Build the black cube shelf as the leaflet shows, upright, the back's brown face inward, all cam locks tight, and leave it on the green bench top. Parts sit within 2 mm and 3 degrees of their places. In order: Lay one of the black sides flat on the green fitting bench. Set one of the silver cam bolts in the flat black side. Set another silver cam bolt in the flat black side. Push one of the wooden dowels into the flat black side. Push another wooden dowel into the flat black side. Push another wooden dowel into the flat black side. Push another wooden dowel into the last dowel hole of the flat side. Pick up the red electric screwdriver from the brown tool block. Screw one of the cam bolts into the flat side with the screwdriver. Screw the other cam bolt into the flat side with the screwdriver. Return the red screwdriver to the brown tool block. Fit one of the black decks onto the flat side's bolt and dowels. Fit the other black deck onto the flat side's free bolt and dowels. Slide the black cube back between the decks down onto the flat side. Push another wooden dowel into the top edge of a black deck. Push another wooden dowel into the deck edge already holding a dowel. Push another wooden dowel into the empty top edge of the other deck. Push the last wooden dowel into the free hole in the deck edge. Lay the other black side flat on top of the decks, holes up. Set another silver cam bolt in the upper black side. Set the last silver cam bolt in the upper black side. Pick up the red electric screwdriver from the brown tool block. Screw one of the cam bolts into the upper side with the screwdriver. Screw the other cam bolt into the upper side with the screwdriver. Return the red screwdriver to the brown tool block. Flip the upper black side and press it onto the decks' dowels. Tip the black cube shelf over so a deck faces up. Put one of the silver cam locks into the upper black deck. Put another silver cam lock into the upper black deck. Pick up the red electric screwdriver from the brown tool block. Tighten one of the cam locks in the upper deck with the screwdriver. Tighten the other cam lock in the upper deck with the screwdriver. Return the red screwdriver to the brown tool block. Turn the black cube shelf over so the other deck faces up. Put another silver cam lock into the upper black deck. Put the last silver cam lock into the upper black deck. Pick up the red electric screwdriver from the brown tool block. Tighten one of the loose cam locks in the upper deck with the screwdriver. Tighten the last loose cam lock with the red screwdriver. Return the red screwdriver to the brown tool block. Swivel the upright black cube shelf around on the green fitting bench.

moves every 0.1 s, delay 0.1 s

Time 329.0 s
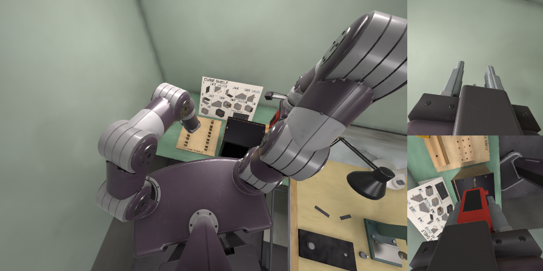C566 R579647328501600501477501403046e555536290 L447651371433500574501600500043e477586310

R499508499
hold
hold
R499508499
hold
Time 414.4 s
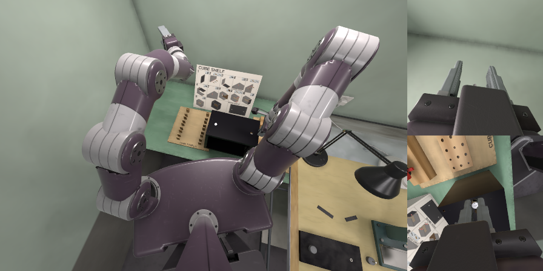C566 R572677329496600501465500406012e565553312 L454604414455499589496600499049e464564309

R480506507500500501500
R477508508
R483508505
R492506502
R498503499
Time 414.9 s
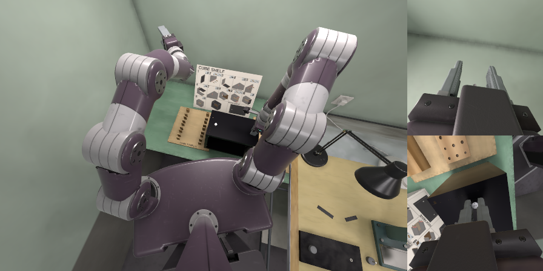C566 R564682332495600501465499406012e561556317 L454604414455499589496600499049e465564309

R500501499501500500500
hold
hold
hold
R499499498
hold
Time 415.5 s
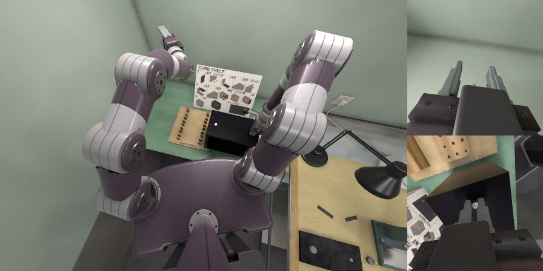C566 R564682332495600501465499406012e561557316 L454604414455499589496600499049e464564309

hold
R499501498
R499502499
R499502499
hold
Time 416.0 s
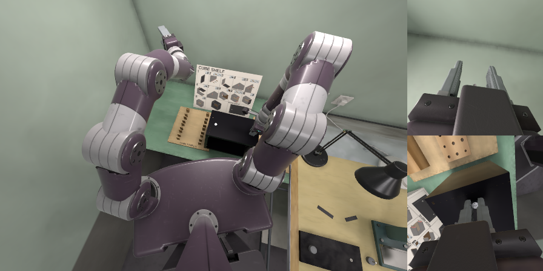C566 R563683332495600501465499406012e561558317 L454604414455499589496600499049e464564309

hold
hold
R499499498500500500510
hold
hold
R499499499
